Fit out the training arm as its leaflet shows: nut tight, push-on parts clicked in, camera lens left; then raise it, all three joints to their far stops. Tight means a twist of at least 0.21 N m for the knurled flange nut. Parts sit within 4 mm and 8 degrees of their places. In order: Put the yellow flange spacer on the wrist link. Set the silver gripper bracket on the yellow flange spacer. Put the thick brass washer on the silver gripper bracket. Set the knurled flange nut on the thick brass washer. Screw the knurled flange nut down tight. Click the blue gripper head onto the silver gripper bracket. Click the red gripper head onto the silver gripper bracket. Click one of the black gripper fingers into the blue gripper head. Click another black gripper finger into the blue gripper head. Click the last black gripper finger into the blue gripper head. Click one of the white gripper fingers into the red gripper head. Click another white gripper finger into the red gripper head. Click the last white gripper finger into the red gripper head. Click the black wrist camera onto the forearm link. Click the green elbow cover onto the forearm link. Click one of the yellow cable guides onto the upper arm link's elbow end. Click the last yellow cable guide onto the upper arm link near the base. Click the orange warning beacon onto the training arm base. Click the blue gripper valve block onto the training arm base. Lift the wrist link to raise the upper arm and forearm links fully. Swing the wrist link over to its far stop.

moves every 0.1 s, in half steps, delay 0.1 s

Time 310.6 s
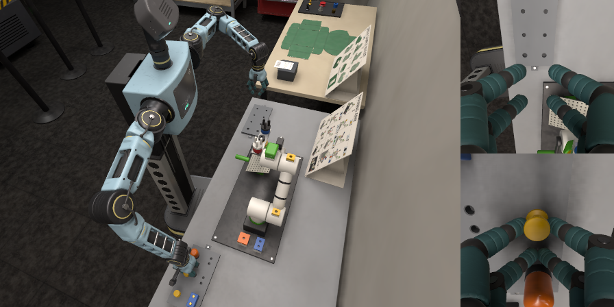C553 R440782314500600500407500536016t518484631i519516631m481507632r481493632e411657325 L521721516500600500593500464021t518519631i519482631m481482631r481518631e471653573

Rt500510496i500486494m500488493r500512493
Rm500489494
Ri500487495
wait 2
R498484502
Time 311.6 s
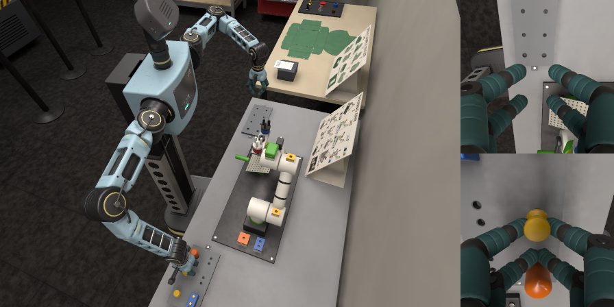C553 R440776314500600500407500536011t518486630i519514631m481506630r481495630e407654326 L521721516500600500593500464021t518519631i519482631m481482631r481518631e471653573

R517382513500502500500
R533374524502504500500
R546376533
R562386542502504500500
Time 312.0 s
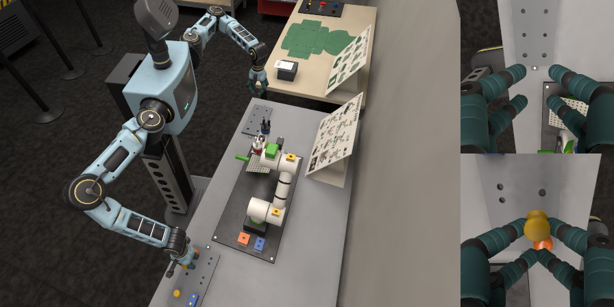C553 R444756317500600500407500537011t518486630i519514631m481506630r481495630e395647330 L521721516500600500593500464021t518519631i519482631m481482631r481518631e471653573

R573396548
R583406555500504500500
R589414559500504500500
R595422563502504500500
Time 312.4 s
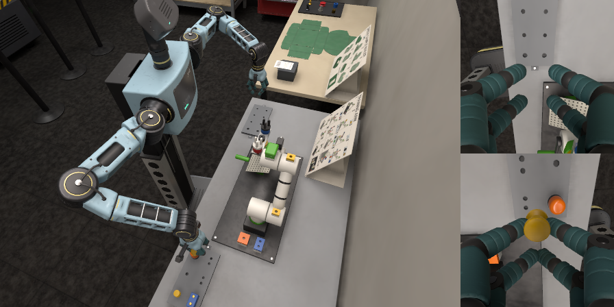C553 R457739325500600500408500539011t518486630i519514631m481506630r481495630e391644332 L521721516500600500593500464021t518519631i519482631m481482631r481518631e471653573

R600428566502504500500
R602432568502504500500
R604434568502504500500
R604434570500504500500
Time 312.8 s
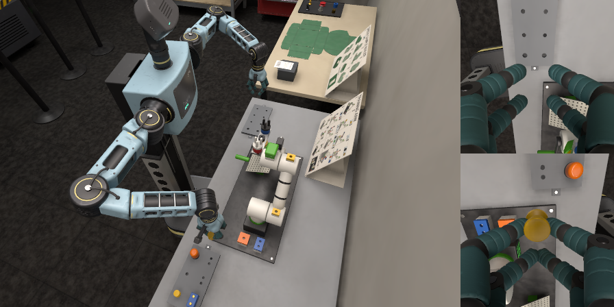C553 R473727335500600500409500541011t518486630i519514631m481506630r481495630e400647328 L521721516500600500593500464021t518519631i519482631m481482631r481518631e471653573

R604434570500506500500
R602434570
R600434570502506498500
R598432570
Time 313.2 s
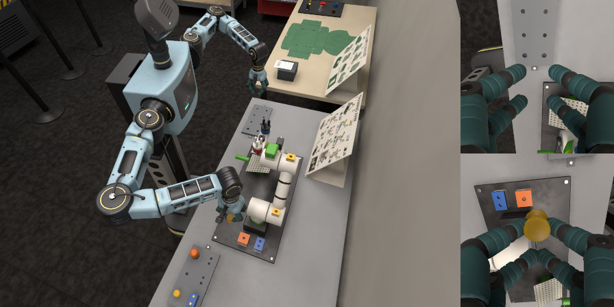C553 R491716347499600500410500544011t518486630i519514631m481506630r481495630e417652324 L521721516500600500593500464021t518519631i519482631m481482631r481518631e471653573

R598430570500504498500e624506509
R596430570500504500500e625502519
R594428569e623492527
R592426571500504498500
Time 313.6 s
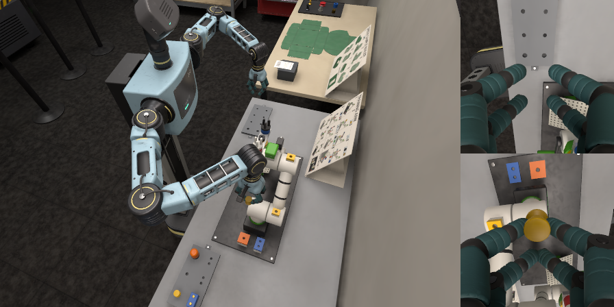C553 R508705358499600500411499546011t518486630i519514631m481506630r481495630e437654325 L521721516500600500593500464021t518519631i519482631m481482631r481518631e471653573

R590424573500504498500
R588424577500504498500
R586426579500504498500
R583430583500504498500
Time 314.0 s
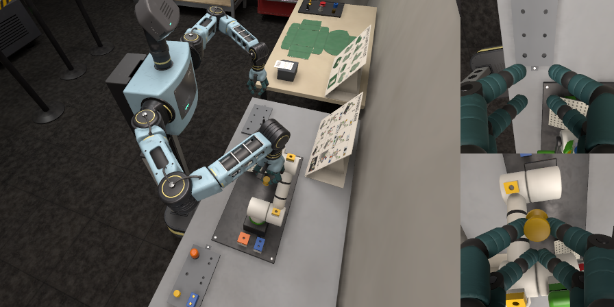C553 R524692370499600500412499548011t518486630i519514631m481506630r481495630e456652331 L521721516500600500593500464021t518519631i519482631m481482631r481518631e471653573

R581434587500504498500
R581442595500504498500e589452589
R579452597500504498500e581450597
R569464592
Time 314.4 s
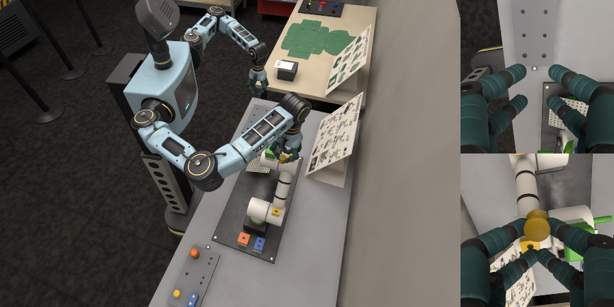C553 R537682383499600501413499550011t518486630i519514631m481506630r481495630e473647344 L521721516500600500593500464021t518519631i519482631m481482631r481518631e471653573

R556478579
R535488552500502496500
hold
hold
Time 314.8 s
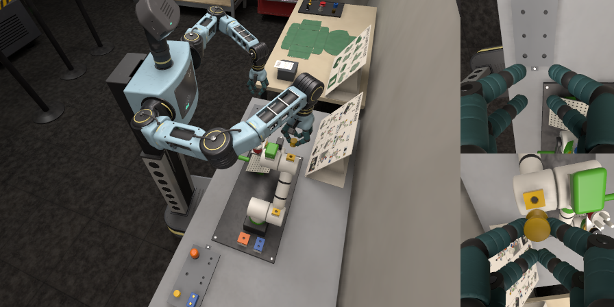C553 R548678398499600500414499551011t518486630i519514631m481506630r481495630e483641359 L521721517500600500593500464021t518519631i519482631m481482631r481518631e470653573

hold
hold
hold
hold
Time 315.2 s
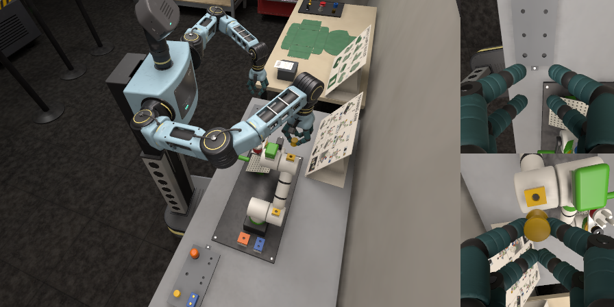C553 R548678398500600500414500552011t518486630i519514631m481506630r481495630e484641359 L521721516500600500593500464021t518519631i519482631m481482631r481518631e470653573

hold
R496498496
hold
hold
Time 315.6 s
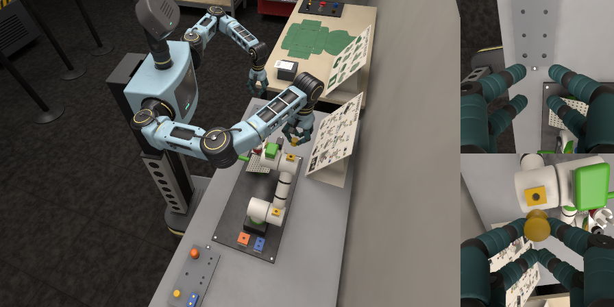C553 R548678398500600500414500552011t518486630i519514631m481506630r481495630e484641359 L521721517500600500593500464021t518519631i519482631m481482631r481518631e470653573

hold
hold
R492518492
R491536487
R491552485
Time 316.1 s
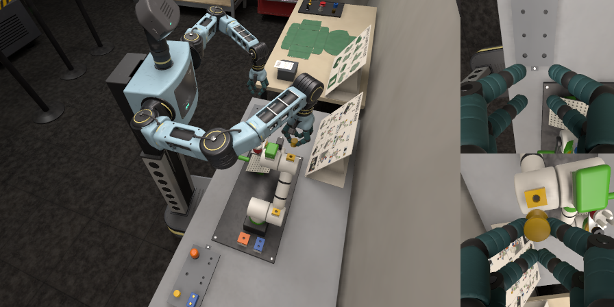C553 R548679397500600500414500552011t518486630i519514631m481506630r481495630e483641359 L521721517500600500593500464021t518519631i519482631m481482631r481518631e470653573

R493556488
R494548492
R496536496
R496520498
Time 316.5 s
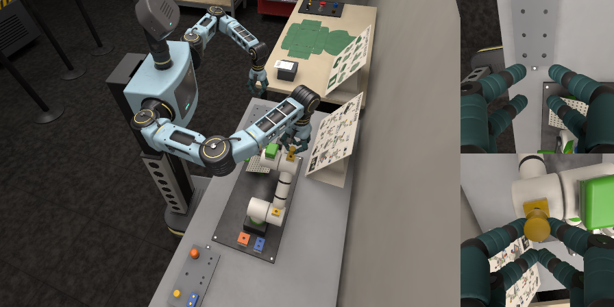C553 R547688395500600500414500552011t518486630i519514631m481506630r481495630e482645356 L521721516500600500593500464021t518519631i519482631m481482631r481518631e470653573

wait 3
R498500498
hold
Rt500513495i500478489m500481489r500519489
R498500500t500521490i500467480m500470479r500530479
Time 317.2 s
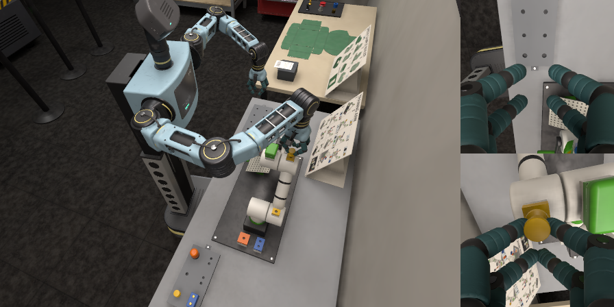C553 R547690395500600500414500552011t518486630i519514631m481506630r481495630e482646355 L521721517500600500593500464021t518519631i519482631m481482631r481518631e470653573

R498504498t500522489i500465478m500468477r500532477
R498508498t500522488
R498510498i500466478r500531477
R498512498
R496512498
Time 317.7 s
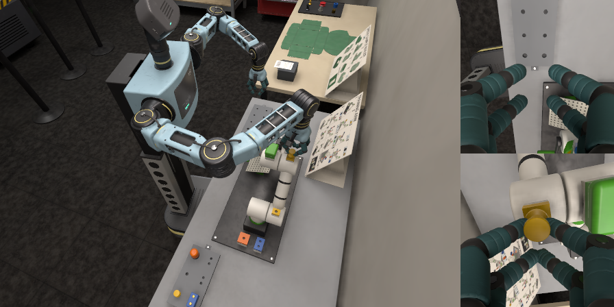C553 R547691395500600500414500552009t518487630i519513630m481505630r481496630e482647356 L521721517500600500593500464021t518519631i519482631m481482631r481518631e470653573

R496512498
R498512498500500500500
R498512498
R498514498
